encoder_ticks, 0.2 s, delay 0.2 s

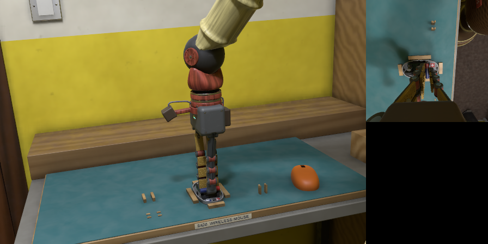R joints -24 2 37 99 1 41 124, 477 202 54, 0 1 -100, -98 19 1, 10. Torso joints 155. Camera -240 569 429, 88 -39 -28, -42 -91 -7
1777,2071,2470,3180,2060,2517,3457,10,155

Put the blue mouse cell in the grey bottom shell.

1776,2072,2471,3180,2058,2514,3460,7,155
